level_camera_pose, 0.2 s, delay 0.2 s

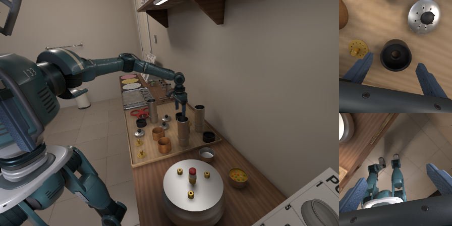R -221 120 109, 0 100 0, -31 0 -95, 110. L 31 476 891, -1 100 0, -41 0 91, 80. Base. Camera 1364, -4 48 88, 100 8 0
R445530277500600500469500405110 L508619473499600500459500591080 B500500500

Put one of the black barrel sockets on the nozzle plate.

L508622473499600500459500591080
